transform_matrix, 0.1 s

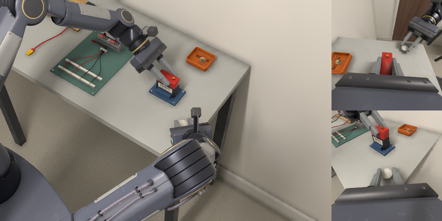R 596 -19 25, 38 74 -55, 89 -46 0, 30. L 649 112 74, 24 -78 -57, -96 -29 0, 29. Camera 24 -586 1174, 39 45 -80, 77 -63 3
right matrix: 0.253 0.890 0.378 0.596 0.488 -0.455 0.745 -0.019 0.835 -0.004 -0.550 0.025; gripper: 0.030
left matrix: 0.165 -0.958 0.236 0.649 -0.549 -0.288 -0.785 0.112 0.819 0.000 -0.573 0.074; gripper: 0.029

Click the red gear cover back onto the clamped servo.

right matrix: 0.254 0.890 0.378 0.597 0.488 -0.455 0.744 -0.019 0.835 -0.004 -0.551 0.025; gripper: 0.000
left matrix: 0.167 -0.958 0.235 0.648 -0.550 -0.288 -0.784 0.112 0.818 0.001 -0.575 0.059; gripper: 0.000
